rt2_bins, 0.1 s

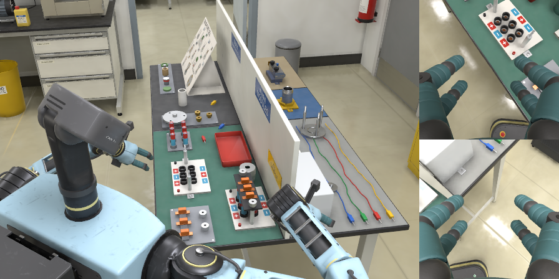R 501 -309 183, 66 -11 -74, -17 -99 0, 60, tips 19 -38 131, 19 38 131, -19 37 131, -19 -38 131. L 500 270 185, 67 5 -74, 8 -100 0, 59, tips 19 38 131, 19 -37 131, -19 -37 131, -19 37 131. Base. Camera -350 -529 980, 72 45 -53, 52 -86 -2

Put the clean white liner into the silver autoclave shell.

0 128 128 128 128 128 128 118 128 128 128 128 128 128 128 128 128 128 128 128 128 128 128 128 128 128 120 128 128 128 128 128 128 128 128 128 128 128 128 128 143 123
